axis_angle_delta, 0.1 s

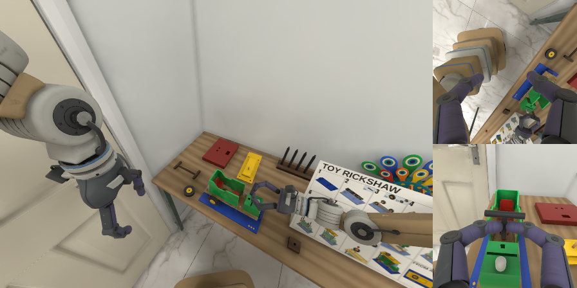R 377 -180 920, 55 81 -19, 83 -56 0, 4, tips 0 -11 130, 0 9 130. L 270 151 1096, 0 -1 -100, 100 -8 1, 65, tips 0 42 146, 0 -40 147. Base. Head -7 41. Camera 102 -12 1413, 75 -9 -66, -12 -99 0

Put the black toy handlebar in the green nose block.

right position: 0.0 0.0 -0.6; rotation: -0.83 -0.06 -0.55 0.2; gripper: 0.0; thumb: 0.0 0.3 -0.2; index: 0.0 -0.4 -0.2
left position: 0.0 0.0 0.0; gripper: 6.6; thumb: 0.0 0.0 0.0; index: 0.0 0.0 0.0
base: 0.0 0.0 0.0
head: -0.1 0.0
